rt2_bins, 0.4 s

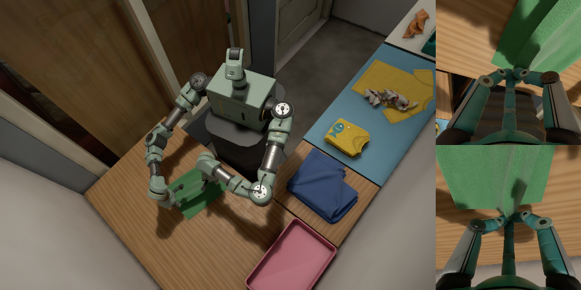R 590 -133 876, 0 -1 -100, 81 59 -1, 1, tips 0 -8 145, 15 7 145, 0 1 145. L 383 7 903, 0 0 -100, 61 -79 0, 4, tips 0 19 144, 5 3 146, -5 2 146. Base. Camera 674 439 2204, -32 -35 -88, -50 85 -16

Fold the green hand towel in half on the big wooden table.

0 123 123 135 126 128 130 206 128 128 128 128 128 128 128 128 128 124 122 137 128 128 130 201 128 128 128 128 128 128 128 128 128 128 128 128
